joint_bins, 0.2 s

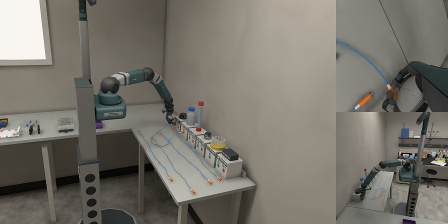R joints -31 79 61 22 -73, 628 308 42, 36 -45 -81, -4 87 -50, 2, tips 18 34 107, 19 57 108, 6 45 63. Torso joints 859. Camera -190 -1581 897, 35 87 -34, 93 -36 4

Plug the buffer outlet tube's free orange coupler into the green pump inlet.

128 127 130 125 126 0 128 133 124 129 124 124 128 128 128 128
